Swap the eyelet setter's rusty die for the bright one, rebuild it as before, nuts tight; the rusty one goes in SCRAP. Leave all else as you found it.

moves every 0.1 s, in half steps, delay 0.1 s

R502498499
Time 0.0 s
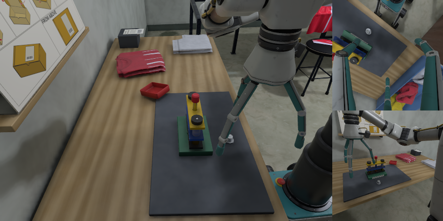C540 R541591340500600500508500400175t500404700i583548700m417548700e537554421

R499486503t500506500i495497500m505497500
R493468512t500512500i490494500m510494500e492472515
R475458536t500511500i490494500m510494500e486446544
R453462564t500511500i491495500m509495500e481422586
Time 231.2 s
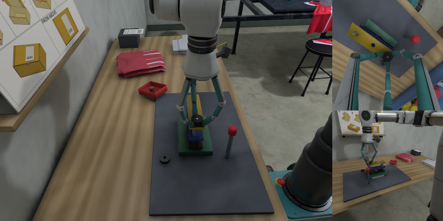C540 R514601362500600500510500401025t500481699i517510699m485510699e535523449

R504496498500362500500t500499500i501500500m499501500
R504498498500344500500t500498500i502499499m499501499
R502498499501338502500t500497500i503501500m497502500
R502498499501338502500t500495500i503502500m494503500
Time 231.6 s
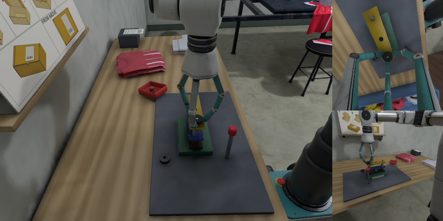C540 R514601362500600499572499431031t500478699i519511699m482511700e535523449

R504498498501338502500t500497500
R504498498500338500500m498501500
R503498496500336500500i501500500
R501498497500336500500
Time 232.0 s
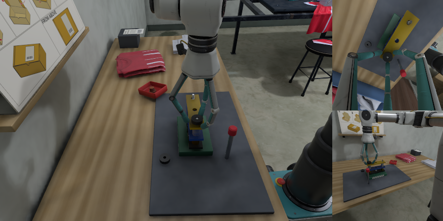C540 R514601363500600500599500512039t500474699i522513700m477513700e535525449

R502498499500336500500
R502498499500336500500e500500500
R504498498500338500500
R501498497500338500500
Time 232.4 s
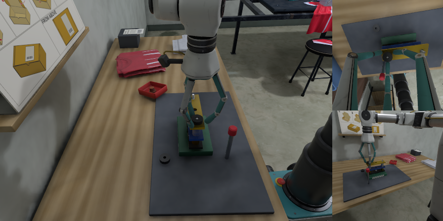C540 R514601363501600500553500585039t500474699i523513700m477513700e535526449

R503498496500338500500
R502498499498336501500
R502498499498336501500
R502498499498336501500
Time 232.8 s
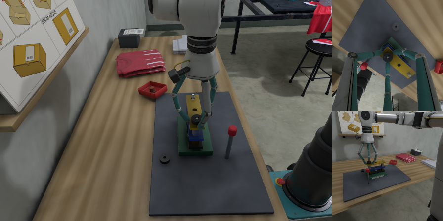C540 R514601362501600500467500594039t500474699i523513700m477513700e535526449

R504498498500338500500
R503498496500338500500
R503498496500338500500
R502498499500336500500
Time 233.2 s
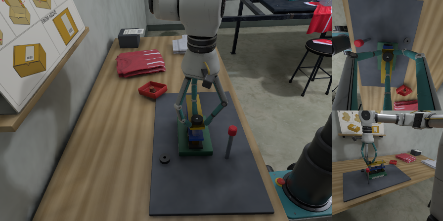C540 R514601362500600500406500534039t500474699i523513700m477513700e535527449

R502498499500336500500i499500500m502499500e500500500
R502498499500336500500t500506501i494497500m507496500
R504498498500338500500t500510501i491495500m505497500
R504498498500372500500t500505500i495497500m505497500
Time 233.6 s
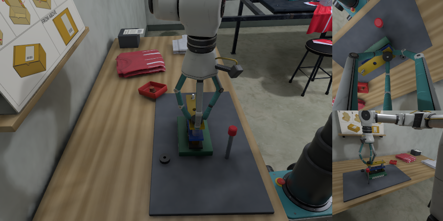C540 R514601363500600500415500448031t500478700i519511700m481511700e535527449

R502498499500420500500t500503499i498498499m503498499
R501498497t500510496i488491495m515493495
Rt500519493i478485490m525488490
Rt500522491i472482487m529486487
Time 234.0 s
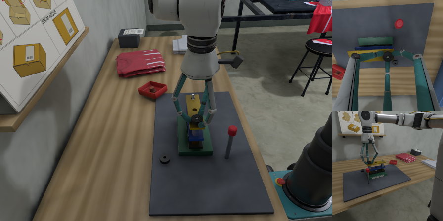C540 R514601363500600500446500416025t500481699i517510699m483509699e535528449

Rt500521492i474483488m528487488
R503496496501516502500t500514496i481487492m520492493
R503496496501560502500t500516495i479485491m523491492
R503496496501606502500t500518494i476484489m525489490
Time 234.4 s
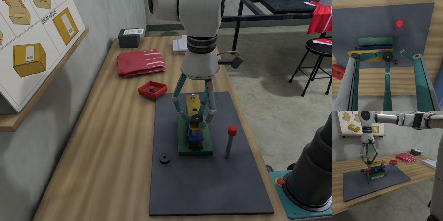C540 R514601363500600500443500418024t500482699i517510699m484509699e535528449

R504496498500640500500t500521493i472483488m527487489
R503496496500656500500m527487488
R503496496500662500500e500494500
R503496496500664500500i472484488
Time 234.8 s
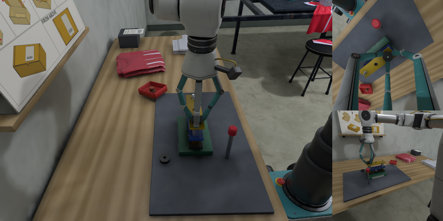C540 R514601363500600500403500476024t500482699i517509699m485509699e535528449

R503496496500664500500
R503498496500664500500
R501498497500664500500
R501498497501664502500
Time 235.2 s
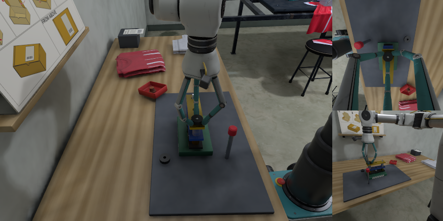C540 R515601363501600500420501560024t500482699i517509699m485509699e535527449

R501498497501664502500
R501496497501664502500e500494500
R499498498500664500500
R499498498500664500500
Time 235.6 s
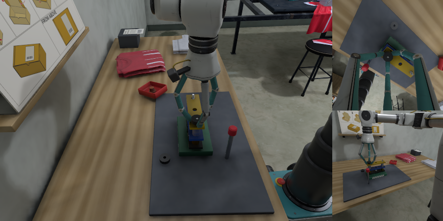C540 R515602362500600500508500600024t500482699i517509699m485509699e535526449

R499498498500664500500
R500498500500664500500e501492502
R500498500500664500500
R500498500500664500500
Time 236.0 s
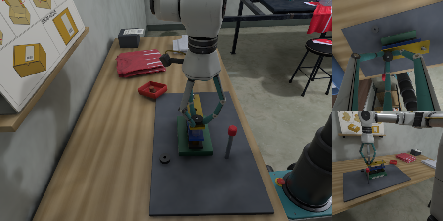C540 R514602362500600500583500556024t500482699i517509699m485509699e535525449

R500498500500664500500
R502498499500664500500i471485487m528487488
R503498501500664500500
R503498501500662500500
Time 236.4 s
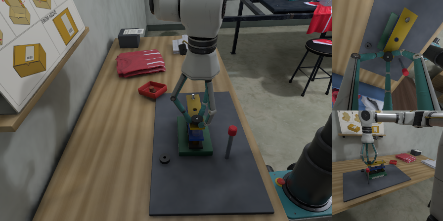C540 R514602362500600500598500482024t500482699i518509699m485510699e535525449

R503498501500662500500e501492502
R504498500500664500500
R504496500500664500500t500520493i469487487m526484488
R506496499500650500500
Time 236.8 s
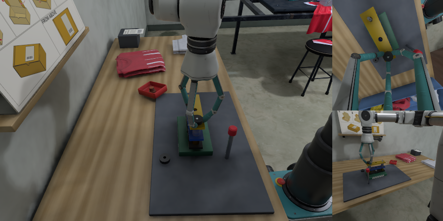C540 R514602362500600500548500412024t500482699i519508699m487511699e535523449

R506496499500604500500
Ri468488487m524484489
R505496497500522500500
R504498498500494500500i466491487m522481489
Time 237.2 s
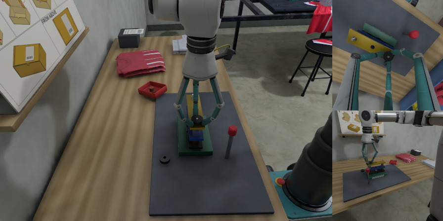C540 R514602363500600500494500400024t500482699i520507699m488512699e535523449

hold
hold
Rt501519494i465492487m521480489
hold
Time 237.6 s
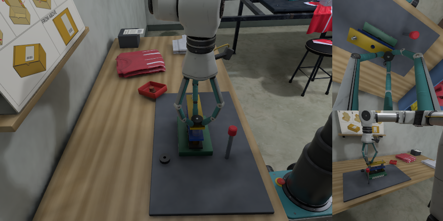C540 R514602363500600500498500400024t500483699i519508699m487511699e535523449

Rt501513496i476492492m516486493
Rt500504499i493498498m505496498
Rt500499500i501500500m500501500
Rt500499500i501501500m499501500
R504494498t500498500i501501500m498500500
R504474498t500498500i502501500m498500500
R497454495501492502500t500494500i505504500m493503500
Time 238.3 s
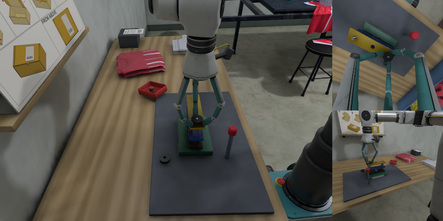C540 R514602363500600500498500400029t500480699i521509699m485513699e535523449

R473440486501462502500t500492500i505505500m491503500
R446446475500428500500t500497500i499502500m495500500
R416470462500402500500
R402502456500390500500
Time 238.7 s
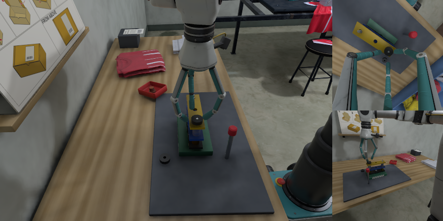C540 R510594361500600500514500401043t500472699i526514699m477515699e535520447

R410548459501386502500i499500500m500499500
R427584468501386502500
R452614478501384502500
R472624487499384503500
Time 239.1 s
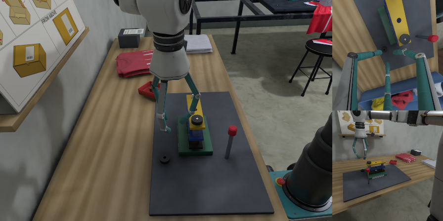C540 R496599355500600500568500427040t500474699i523513699m477513699e533524436

R486620493499384503500
R494602496499392503500
R499576498499424503500
R501550497
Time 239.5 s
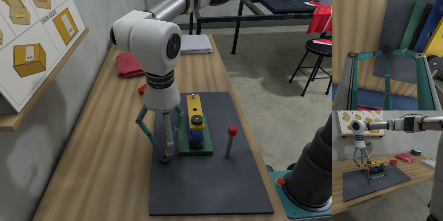C540 R492618354500600500598500481040t500474699i523513699m477513699e533535432

R502524499500482500500
R504510498500494500500
hold
hold
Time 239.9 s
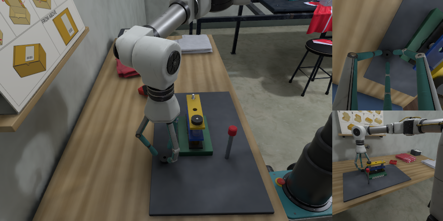C540 R492624354500600500600500499040t500474699i523513699m477513699e533538432

hold
R501508497
R502518495
R502528495
R502526495t500502500i498499500m502499500
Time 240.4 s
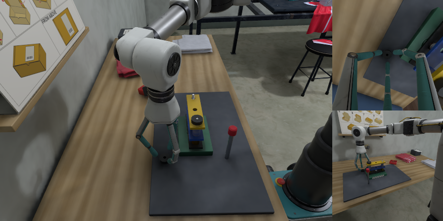C540 R492626353500600500600500499040t500474699i523513699m477513699e533539431

R501520497t500507500i493496500m507496500
R502512499t500500501i499499500m501499500
Rt500504499i493496498m507496498
R502502499t500510497i487493496m512493496
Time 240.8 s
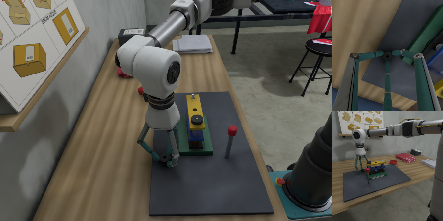C540 R492629353500600500600500499031t500478699i519511699m481511699e534541430

Rt500513496i485492495m515491495
Ri487492496
hold
hold
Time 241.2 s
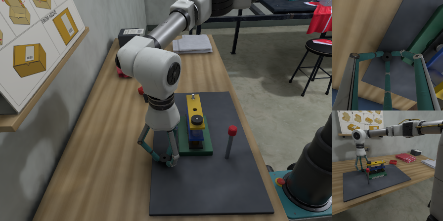C540 R491630353500600500600500499025t500480698i516510698m484510698e534541430

R502484499500456500500i487491495
R502464499500412500500
R502438499500374500500
R504418500500360500500
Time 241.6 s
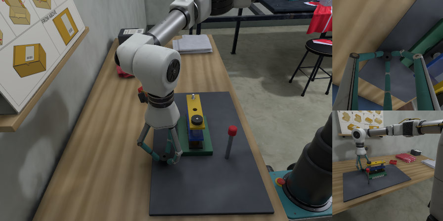C540 R491626353500600500594500534025t500480698i516509698m484510698e533539431

R506402504500356500500
R509394509500356500500
R512392521500354500500
R518394533500354500500
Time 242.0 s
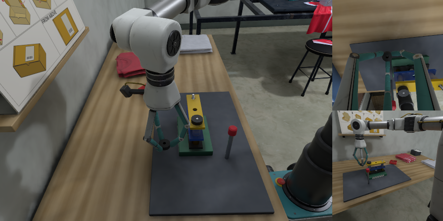C540 R492612354500600500551500586025t500480698i516509698m484510698e533533433

R525402548500354500500
R532416562500354500500
R539436577500354500500
R544456588502354499500
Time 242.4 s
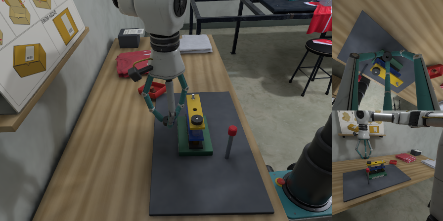C540 R496598362500600499473501596025t500480698i516509698m484510698e534526441

R550474596502354499500e521488601
R551486598502354499500
R551494598501354497500
R548498592501354497500
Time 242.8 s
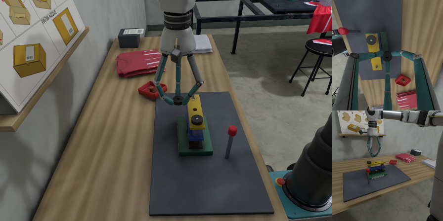C540 R503594377500600500412500548025t500480698i516509698m484510698e537523457

R540500581502354499500
R533504564502354499500
R524508542502354499500
R515510522502362499500e511506524
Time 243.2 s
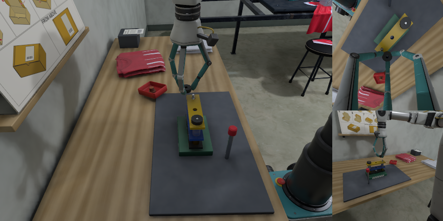C540 R509594390500600500404500471025t500480698i516509698m484510698e542524471

R508508507502400499500i488490495
R504504503502442499500
hold
hold
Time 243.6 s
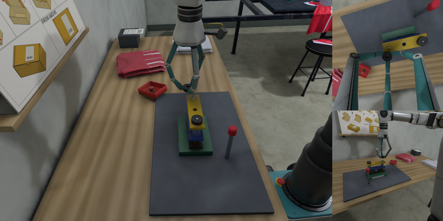C540 R510595392500600501432501426025t500480698i516509698m484510698e543525474

hold
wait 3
Ri487491495m512491496
hold
R503496496498500501500
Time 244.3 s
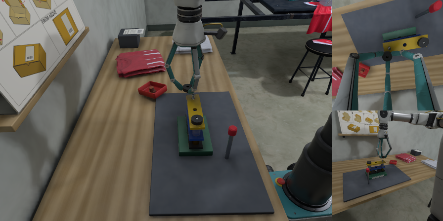C540 R510596392500600501434501425025t500480698i516509698m484509698e543525474

hold
hold
hold
R505498497
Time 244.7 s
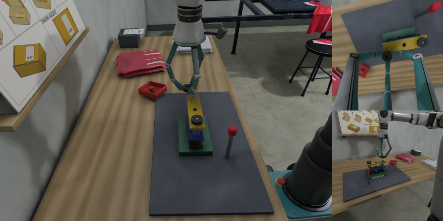C540 R510595392500600500434500425025t500480698i516509698m484509698e543525474

R509500496
R512500492
R514498491
R515498489
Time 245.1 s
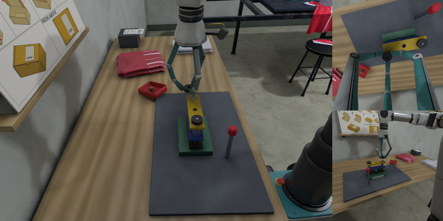C540 R511596392500600500434500425025t500480698i516509698m484509698e543525474

R515498490
R515498490
R514498491
R512498492t500510498m512490495
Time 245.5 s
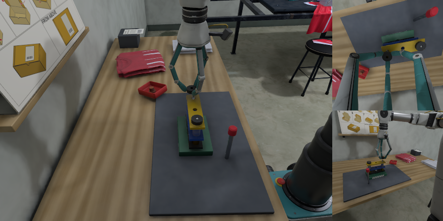C540 R513596390500600500434500425025t500480698i516509698m484509698e543525474

R508502494
R505506496
R504508498
R502510499
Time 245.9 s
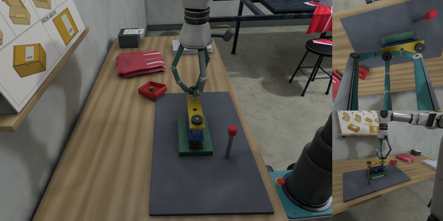C540 R514596390500600500434500425025t500479699i516508698m484508698e543525473

R502510499
R502512499
R504512498
R502498499
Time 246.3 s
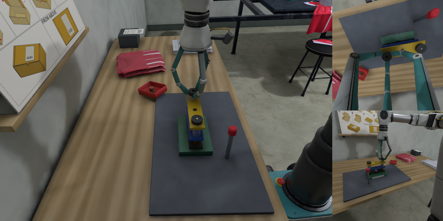C540 R514598390500600500434500425025t500479699i516508698m484508698e543526474

hold
R502488499
Rt500512497m512492496
hold
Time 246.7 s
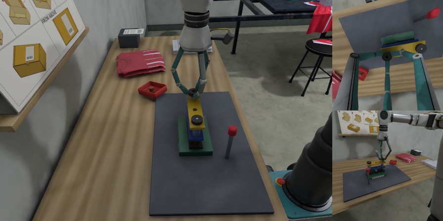C540 R514598390500600500434500425025t500479699i516508698m484508698e543526474

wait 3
R502500499
R502502499
R504506498
R504508498
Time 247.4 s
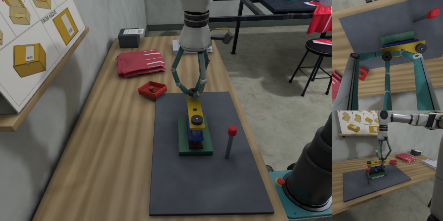C540 R514598390500600500434500425025t500479699i516509698m484509698e543527474

R504510498
hold
hold
R502500499i488490495m512491495
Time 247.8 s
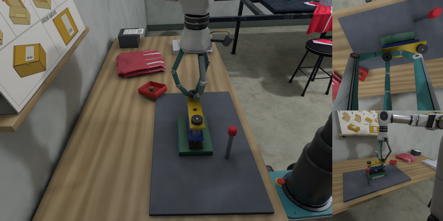C540 R514599390500600500434500425025t500479699i516509698m484509698e543527474

hold
hold
R502498499500548500500
R502498499500598500500
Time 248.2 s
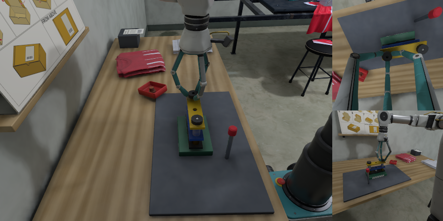C540 R514600390500600500433500426025t500480699i516509698m484509698e543527474

R502498499500638500500
R502498499500654500500
R502498499500658500500e502496504
R502498499500660500500
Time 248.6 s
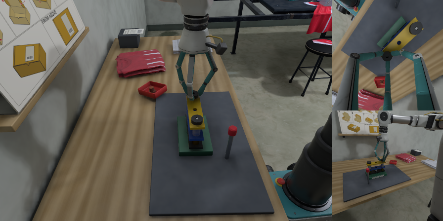C540 R514600390500600500401500487025t500480699i516508698m485509698e543528474

R502498499500660500500
R504498498500662500500i487492495m511489495
R504498498500662500500
R504498498500662500500e503498507
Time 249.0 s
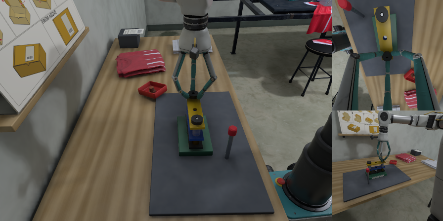C540 R514600390501600500427501568025t500480699i516508698m484509698e543527474

R504498498500662500500
R504498498500660500500
R503498496500660500500
R503498496502660499500
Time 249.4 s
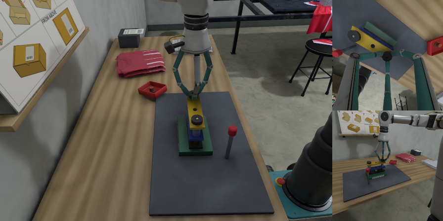C540 R514600390500600499506501600025t500480699i516509698m484509698e543527475

R503498496502662499500e502496504
R503498496502662499500
R502498495501662502500
R500498496501662502500
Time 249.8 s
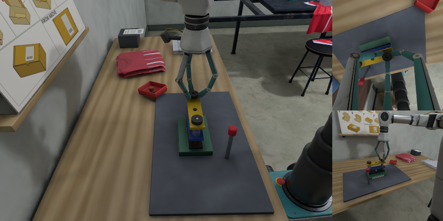C540 R515600390500600499581500559025t500480699i516509698m484509698e543526475

R500498496501662502500e502496504
R500498496500662500500
R500498496500660500500
R499498498500660500500e501496502
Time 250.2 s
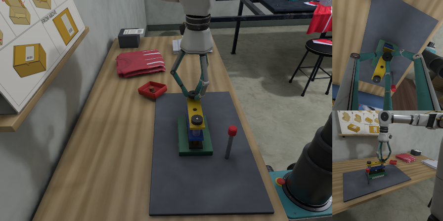C540 R515600390499600500597500475025t500480699i516509698m484509698e543526474

R499498498500660500500
R499498498500662500500
R499498498500662500500e501496502
R499498498500646500500t500508498i490493497m508492497
